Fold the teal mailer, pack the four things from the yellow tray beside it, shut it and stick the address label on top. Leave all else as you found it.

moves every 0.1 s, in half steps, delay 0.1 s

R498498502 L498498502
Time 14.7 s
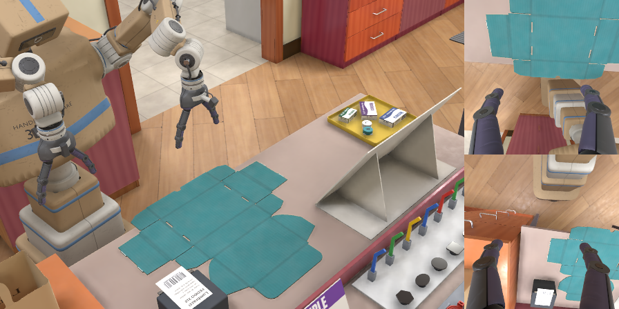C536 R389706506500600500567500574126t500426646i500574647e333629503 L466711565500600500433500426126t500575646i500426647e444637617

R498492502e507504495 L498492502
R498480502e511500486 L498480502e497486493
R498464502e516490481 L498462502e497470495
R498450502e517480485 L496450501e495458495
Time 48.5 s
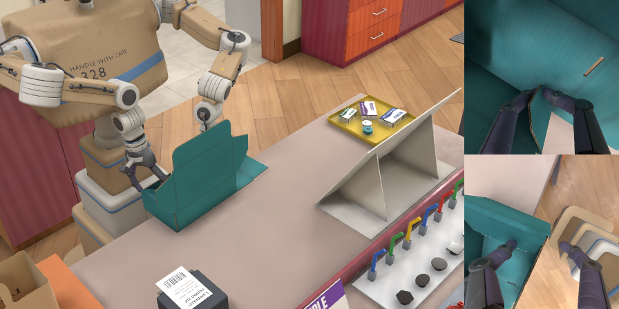C536 R429746545505600501409504541076t500449647i500542649e384648525 L477756555506595468525530592000t500508640i500496645e493678625

R477508493507472514500i500481498
R486502497501486504500i500486498
hold
hold
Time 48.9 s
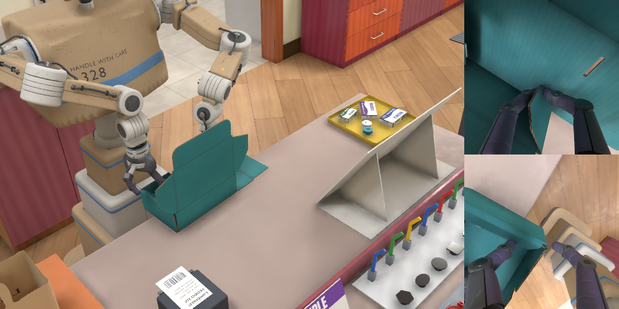C536 R426747544499600505404497529059t500448647i500524647e384647526 L477756555506594468525530592000t500508640i500496645e493678625

R498498502500500500500 L498498502500500500500
hold
hold
R498498502 L499504504
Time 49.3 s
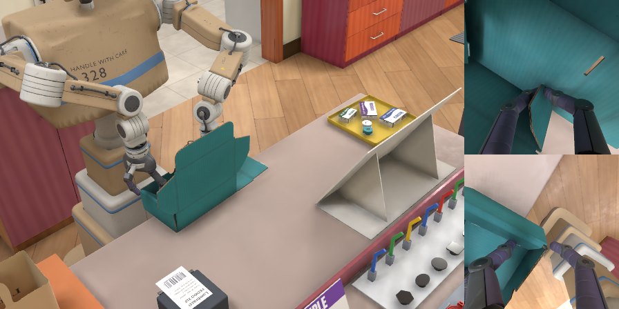C536 R426747544499600505404497529056t500449647i500522647e384647525 L476755555506594468525530592000t500510641i500497645e493678625

hold
hold
R491502496500492502500 L498518510502502500500
R484506490499480504500 L499530514504502501500
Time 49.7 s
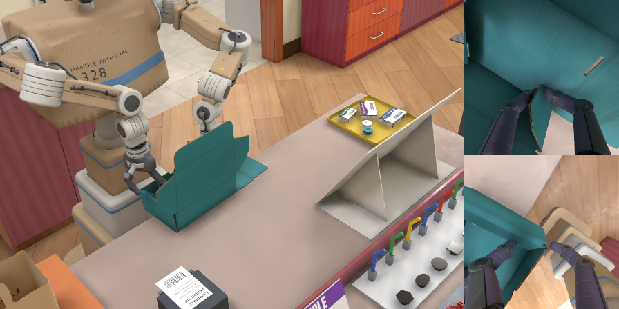C536 R426747544499600505404497528056t500449647i500522647e384647525 L476755555506594468525530592000t500510641i500497645e493678625

R481506486496462501500 L499530514
R483504484493448496500
R487502483487444493500
R494500482483444492500
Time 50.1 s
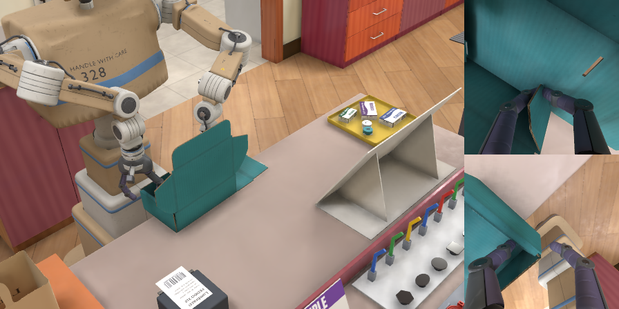C536 R423748541499600501400499500057t500448646i500522647e383645525 L476756555505594467525530592000t500508640i500495645e493679626

R503500476479444493500
R513500470477444493500
R524498462475444493500e502512498
R527496459477450493500e494522489
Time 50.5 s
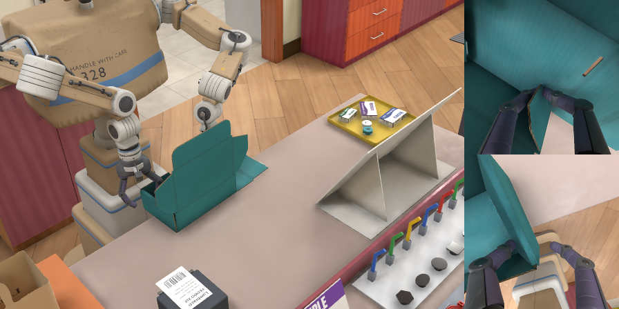C536 R426748534508599485410501456056t500449647i500522647e383643526 L476756555505594467525531592000t500508640i500495645e493679626

R518498471485470495500
R506498489493488496500
hold
hold
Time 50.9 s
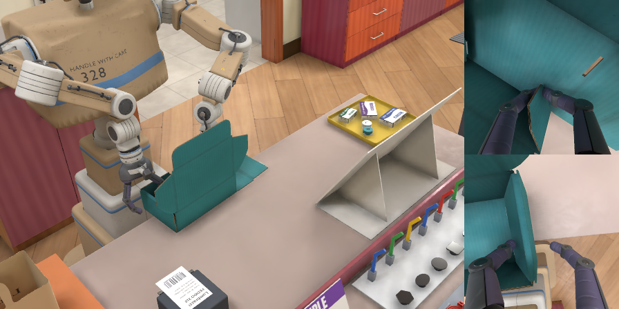C536 R428748530513597480417500444056t500448647i500522647e382645525 L476756555505594467525530592000t500508640i500495645e493679626

Rt500503499i500495500
R500500500
Ri500495500
Rt500507500i500496498
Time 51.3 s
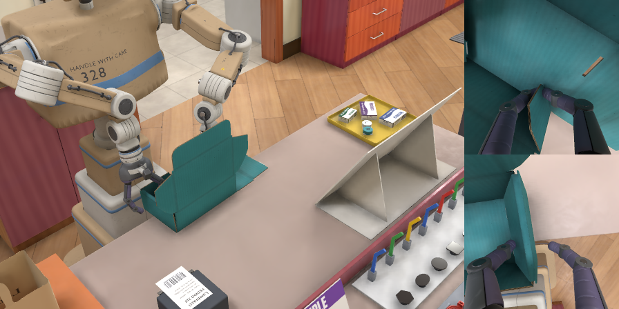C536 R428748530513597480417500444052t500449646i500518647e382645525 L476756555505594467525531592000t500508640i500495645e493679626

Rt500509500i500494497
Rt500511500i500493497
Ri500495499
hold
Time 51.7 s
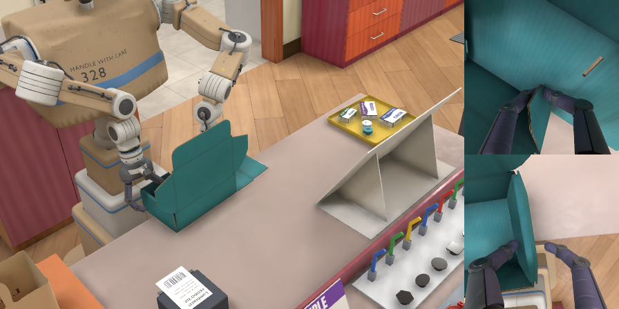C536 R428748530513597480417500444041t500454646i500511644e383645525 L476756555505594467525531592000t500508640i500495645e493679626

Rt500507500i500498500
Rt500507500i500498500
Rt500507500i500498500
Rt500507500i500498500
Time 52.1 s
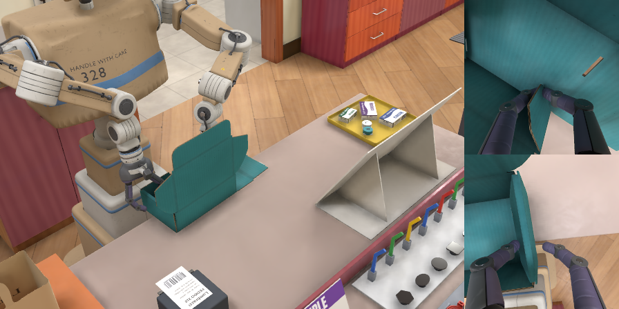C536 R428748530513597480417500444036t500456646i500509644e383645525 L476756555505594467525531592000t500508640i500495645e493679626

Rt500507500i500498500
Rt500507500i500498500
Ri500498500
Rt500507499i500498499
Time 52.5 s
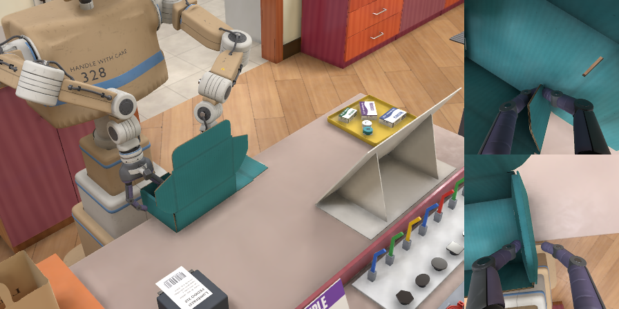C536 R429748530513597480417500444031t500459646i500506644e383645525 L476756555505594467525531592000t500508640i500495645e493679626

Rt500507499i500497499
Rt500508499i500496499
Rt500509499i500496499
Rt500510499i500495499
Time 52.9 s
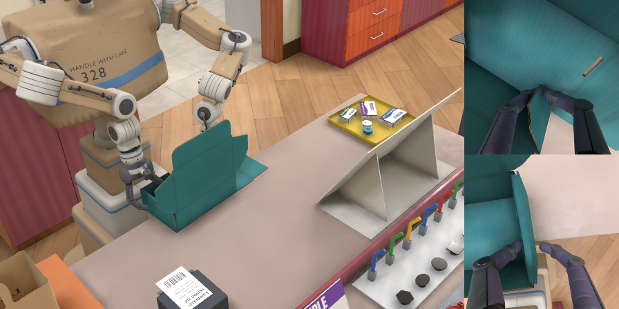C536 R429748530513597480417500444026t500461646i500503643e383645525 L476756555505594467525531592000t500508640i500495645e493679626

Rt500511499i500494498
Rt500511498i500493497
R496498499t500512498i500493497
Rt500513498i500494498
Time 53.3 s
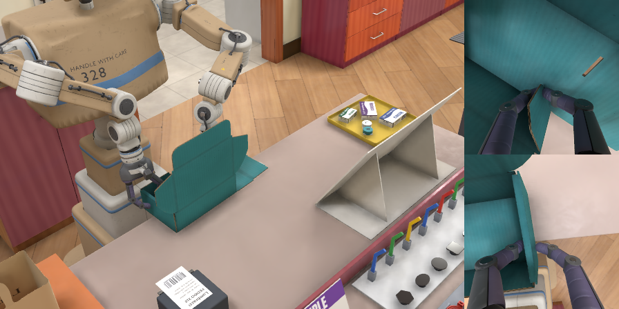C536 R429748531513597480417500444015t500464646i500496641e383645525 L476756555505594467525531592000t500508640i500495645e493679626

Rt500514497i500494498
Rt500516497i500493497
Rt500517497i500492496
Rt500518496i500491495
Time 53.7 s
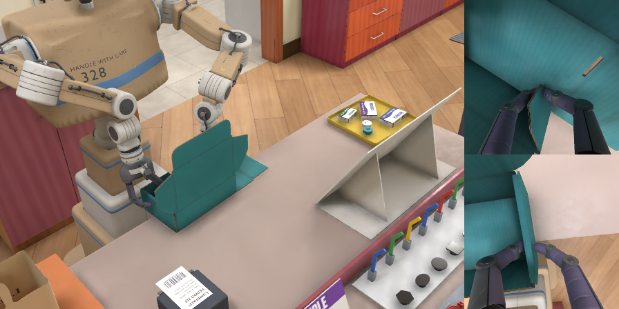C536 R429748531514597480417500444011t500466646i500494641e383645525 L476756555505594467525531592000t500508640i500495645e493679626

Rt500518496i500490494
R495500497t500518495i500489493
Rt500520495i500487492
Rt500520494i500486491
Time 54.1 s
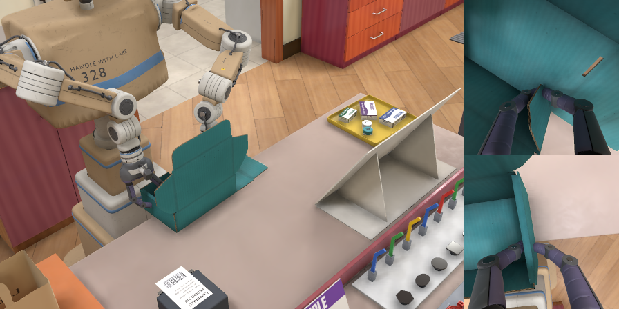C536 R429748530514597480417500444007t500469646i500492640e383645525 L476756555505594467525531592000t500508640i500495645e493679626

R497502497t500520494i500486491
Rt500520494i500484490
Rt500521494
R497502497t500521493i500483488
Ri500484490
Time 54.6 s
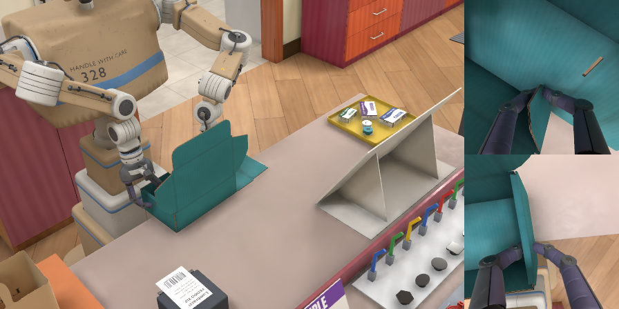C536 R429748530514597480417500444004t500471645i500491640e382646525 L476756555505594467525531592000t500508640i500495645e493679626

Rt500518495i500487492
Rt500516496i500489494
Rt500515496i500491495
Rt500514497i500492496
Rt500516495i500489493
R497502497505502497500t500526490i500478482
R497502497508502493500t500529489i500475480
R495502497510502490500t500530489i500474479
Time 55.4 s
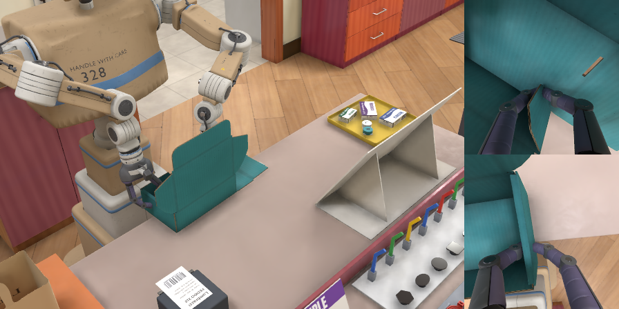C536 R429748530515597481417502444004t500471645i500491640e382646524 L476756555505594467525531592000t500508640i500495645e493679626

R495502497511500488500t500530488i500474478
R495500497513500488500t500531488i500473478
R497500497510502490500t500532487i500473477
R497498497508502493500
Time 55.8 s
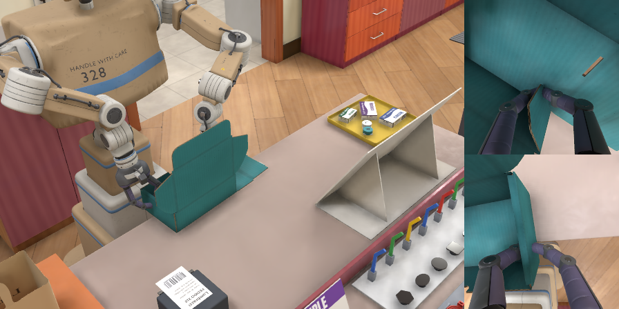C536 R429749530523597490418514445003t500471646i500490640e373648518 L476756555505594467525531592000t500508640i500495645e493679626

hold
hold
R498498500495502505500
R498500500490502510500
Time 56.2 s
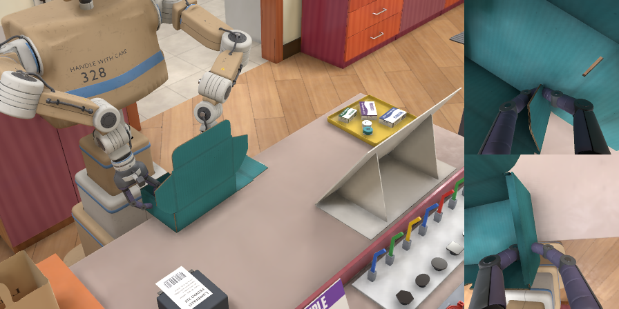C536 R428749530525597492418516445003t500470646i500490640e373648518 L476756555505594467525531592000t500508640i500495645e493679626

R498504500487502514500
R498510500484502515500
R498518500484502515500
R498522500486502516500
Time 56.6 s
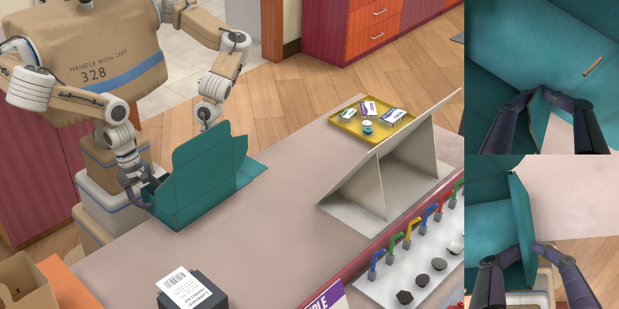C536 R429749530516597483417504444002t500471645i500490640e381647523 L476756555505594467525531592000t500508640i500495645e493679626

R496522499491502512500e529522518 L497528512
hold
hold
hold
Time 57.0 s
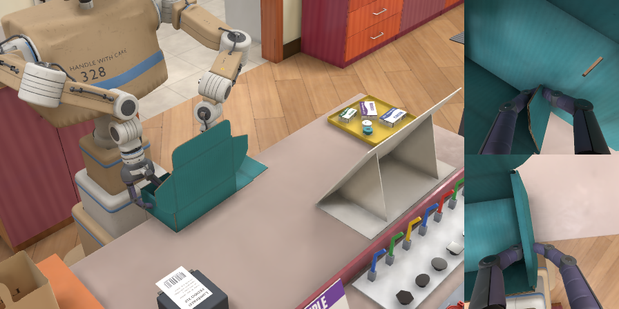C536 R429749530513597479417499444003t500472645i500491639e383648525 L476756555505594467525531592000t500508640i500495645e493679626

R495526497494502509500
R495530497489502514500
hold
R494528499
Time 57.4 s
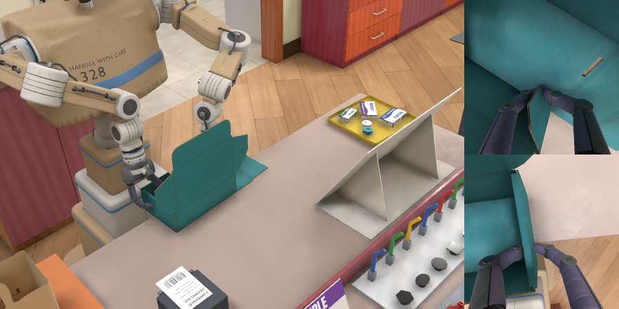C536 R429749530510596475417494444003t500472644i500492639e386648527 L476756555505594467525531592000t500508640i500495645e493679626

hold
hold
R502512500499502504500t500516496i500484491
R509498504500500502500t500499500i500499500
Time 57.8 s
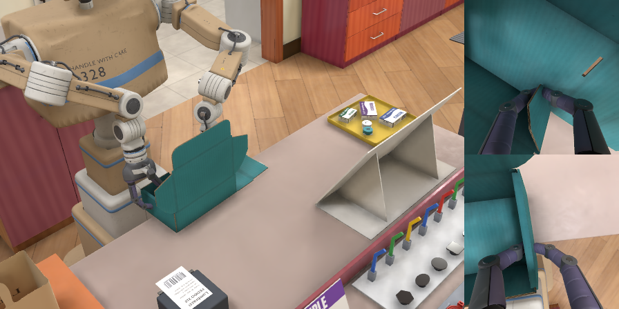C536 R429749530510596475417494444003t500473644i500492640e386648527 L476756555505594467525531592000t500507640i500495645e493679626

R515492507t500498500i500501500
R520480512t500496500i500502499
R521446517t500488501i500516501
R517416516502504498500t500482501i500537501
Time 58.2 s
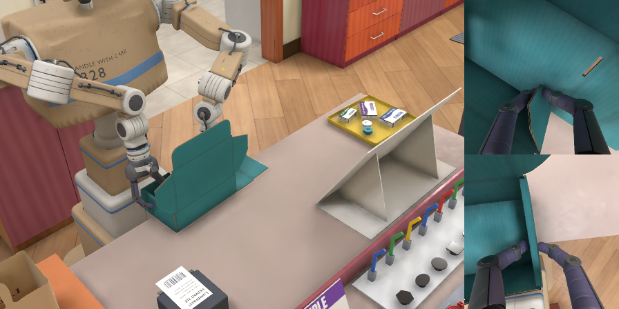C536 R431747531509596475417493444016t500469644i500502644e388647529 L476756555505594467525530592000t500508640i500495645e493679626

R500424498519522496500t500488501i500540500
R481452473536544495500t500498500i500531500
R464474447548554496500t500505500i500509501
R453482435550556494500t500508501i500498502
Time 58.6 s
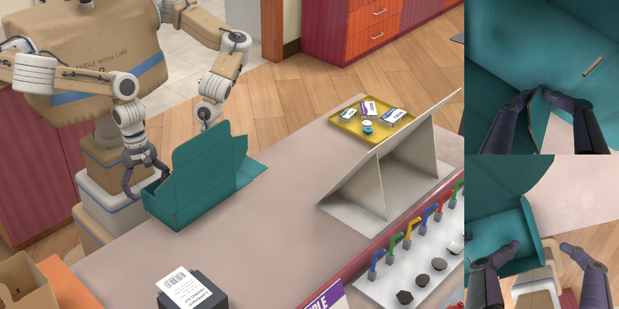C536 R431734529508599489408504461067t500457645i500540645e381640525 L476756555505594467525531592000t500508640i500495645e493679626

R455486435548556494500i500495502
R465486443544556493500
R484486450541562492500i500498500
R497488456532564493500i500499500
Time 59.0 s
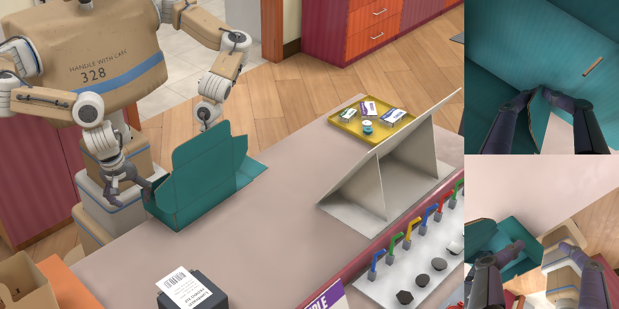C536 R423731515517596520402515510056t500464646i500536647e360646512 L476756555505594467525530592000t500508640i500495645e493679626

R511488457530566492500
R526490456528562492500
R548490455527550489500
R569490464523538487500
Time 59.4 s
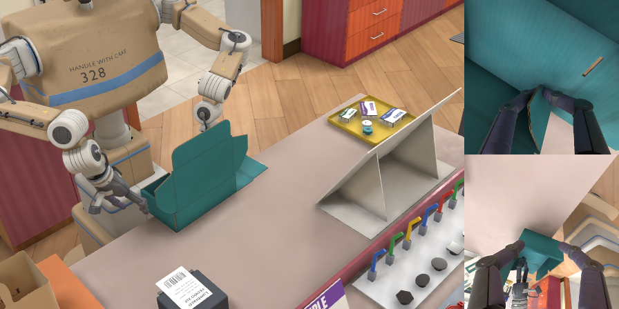C536 R426729507531591528414514550055t500464646i500536646e355651510 L476756555505594467525530592000t500508640i500495645e493679626

R570490507513532488500
R554492554505532495500
R509496573500522498500
R470502573500510498500e440510485
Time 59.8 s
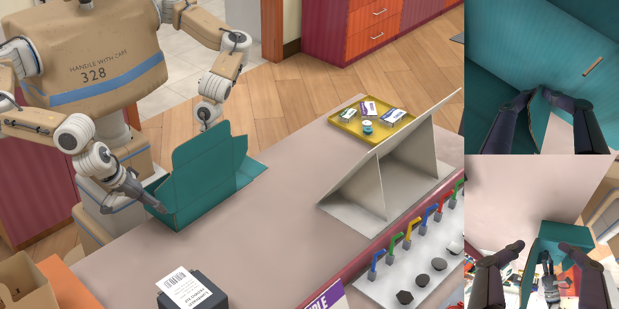C536 R438728513543586527430513570055t500464646i500536646e356657510 L476756555505594467525530592000t500508640i500495645e493679626

R464502574
R482500582500500500500
R521496582t500503499
R552492571t500504499
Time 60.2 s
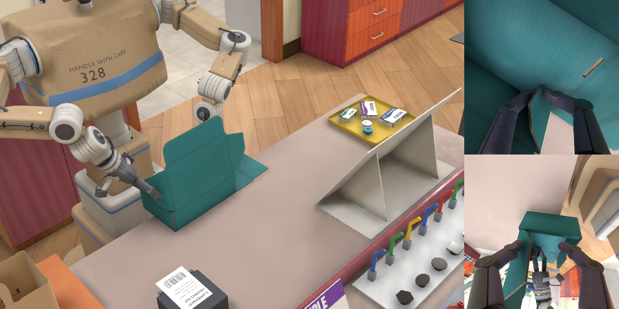C536 R435728527544586526432514572058t500461646i500536646e350657508 L476756555505594468525530592000t500508640i500495644e493679626

R574492547t500504499
R579494523t500503500
R570500499
R552502485
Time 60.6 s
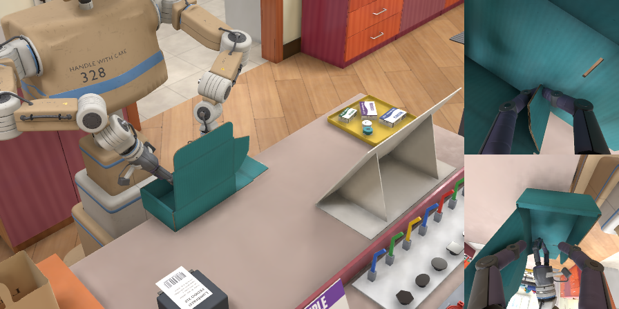C536 R449728532544586527431513571052t500467646i500536646e364657512 L476756555505594467525530592000t500508640i500495644e493679626

R532496484t500498500
R516486491
R507480495t500497500
R503480497t500496501
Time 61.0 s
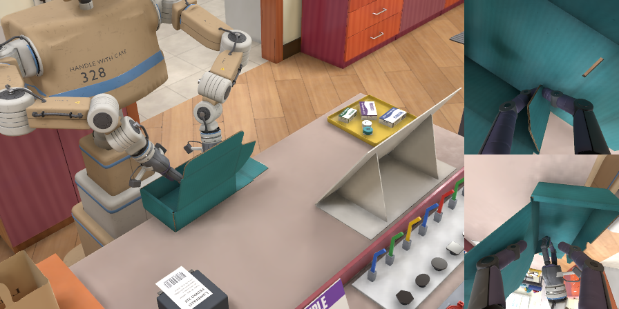C536 R453726529544586527431514571052t500467645i500536646e369656514 L476756555505594467525530592000t500508640i500495644e493679626

R503480497t500495501
R505478497t500495501
R505480497t500494500
R496484501
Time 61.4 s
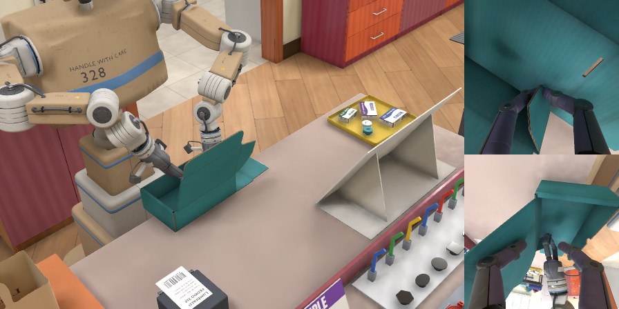C536 R454723529544586527431514571052t500467646i500536646e369655515 L476756555505594467525530592000t500508640i500495644e493679626

R467498522498504502500t500493501
R437514546495510505500t500494501
R425526566494522507500
R432530571494532511500e477508491 Le494512499
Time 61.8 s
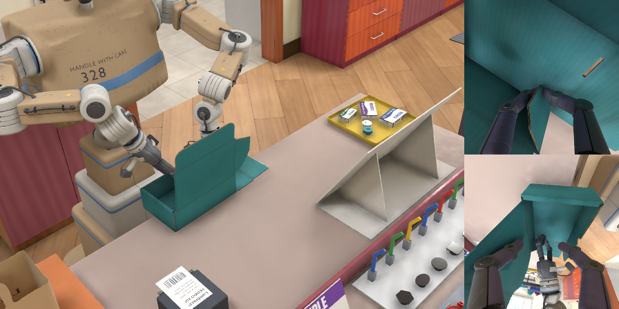C536 R444725536544587521436514576058t500461646i500536646e361656511 L476756555505594467525530592000t500508640i500495644e493679626

R459532565497542514500e519502506 Le494512499
R492536556501552516500t500502500
R530538539508558520500t500503499
R558544527514560519500t500504499
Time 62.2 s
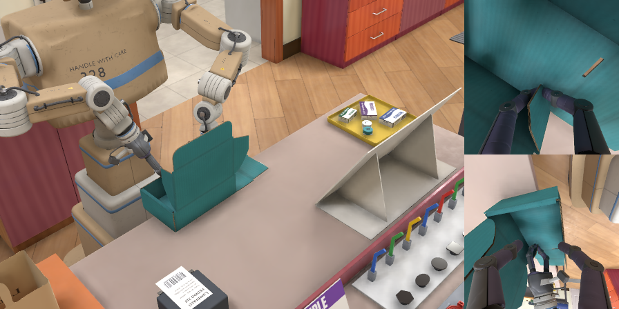C536 R440731546540591508460510591058t500461647i500536646e365656513 L476756555505594467525530592000t500508640i500495644e493679626

R559552511514550513500t500502500
R547564500507540508500
R537578490502532502500
R530582486500526500500
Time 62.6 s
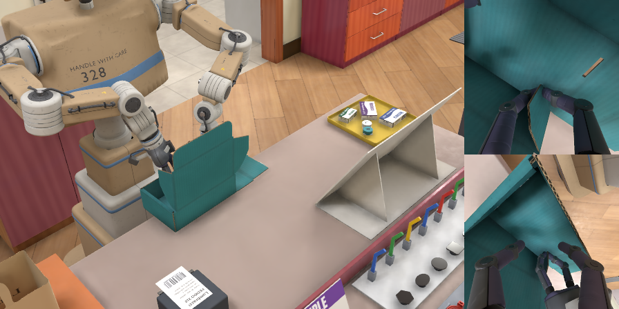C536 R452745547533594502494500600055t500464646i500536646e383665523 L476756555505594467525530592000t500508640i500495644e493679626

R517554489500516498500
hold
hold
hold
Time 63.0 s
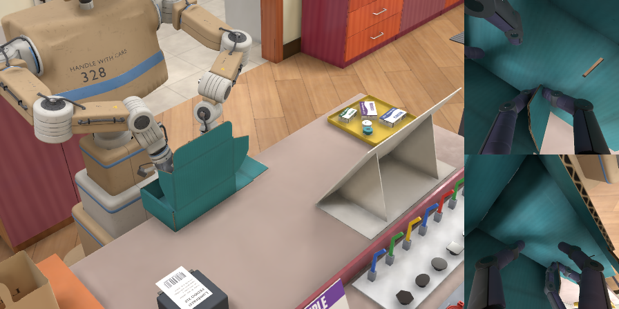C536 R454753546534594500501500600055t500464646i500536646e384670525 L476756555505594467525530592000t500508640i500495644e493679626

hold
hold
hold
R498498500
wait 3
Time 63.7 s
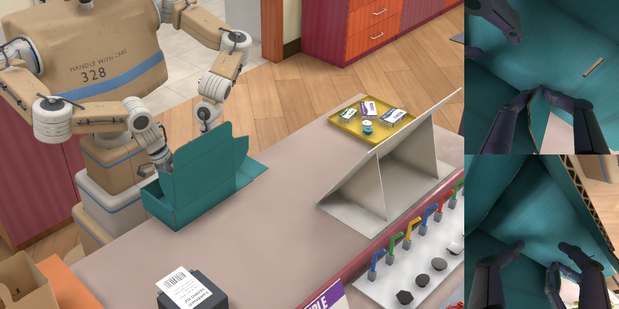C536 R454752545534594500501500600055t500464646i500536646e384670524 L476756555505594467525530592000t500508640i500495644e493679626

R497514503500502500500 L500520510t500495498i500516492
R495526503 L500510508t500501500i500501500
R495528503 L499502506502500500500t500502500i500498500
R495522503 L499488504498502500500t500504500i500497500
L500452510498512498500t500513503i500484501
